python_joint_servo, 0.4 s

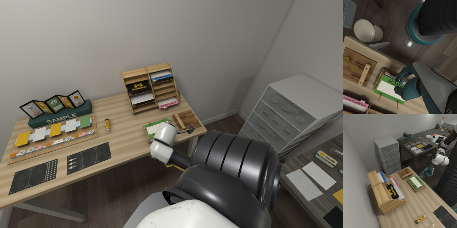R joints -22 21 128 -2 -89 -127, 306 -401 87, 66 -60 -45, -35 29 -89, 10, tips 15 35 124, 23 59 125, 6 60 125, -10 42 58, -22 41 53. Torso joints 459. Base. Head -55 48. Camera 34 -68 710, 39 -55 -74, -82 -58 0
arm.servo_j([-0.386, 0.374, 2.228, -0.027, -1.547, -2.220])
arm.gripper.move(0.010)
arm.move_thumb(0.015, 0.035, 0.124)
arm.move_index(0.023, 0.059, 0.125)
arm.move_middle(0.006, 0.060, 0.125)
arm.move_ring(-0.010, 0.042, 0.058)
arm.move_little(-0.022, 0.041, 0.053)
torso.move(0.459)
base.move(0.000, 0.000, 0.000)
head.move(-0.956, 0.836)

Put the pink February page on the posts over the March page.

arm.servo_j([-0.267, 0.559, 2.195, 0.140, -1.620, -2.124])
arm.gripper.move(0.012)
arm.move_thumb(0.015, 0.034, 0.124)
arm.move_index(0.023, 0.061, 0.125)
arm.move_ring(-0.010, 0.041, 0.064)
arm.move_little(-0.021, 0.039, 0.057)
